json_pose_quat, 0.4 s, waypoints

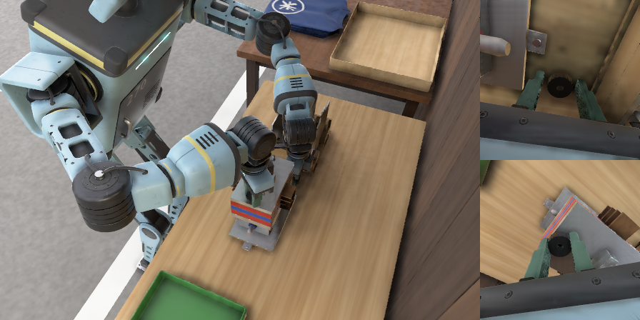R 504 -190 188, -1 -1 -100, -75 66 0, 29. L 552 32 13, 1 0 -100, 1 100 0, 46. Base. Camera 714 -720 1005, -27 59 -77, 92 39 -2
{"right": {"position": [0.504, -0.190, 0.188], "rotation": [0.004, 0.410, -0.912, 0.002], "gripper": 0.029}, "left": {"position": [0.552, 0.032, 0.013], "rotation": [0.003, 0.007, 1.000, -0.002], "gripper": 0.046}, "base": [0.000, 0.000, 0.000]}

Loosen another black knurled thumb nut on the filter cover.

{"right": {"rotation": [0.004, 0.114, -0.993, 0.001], "gripper": 0.041}}
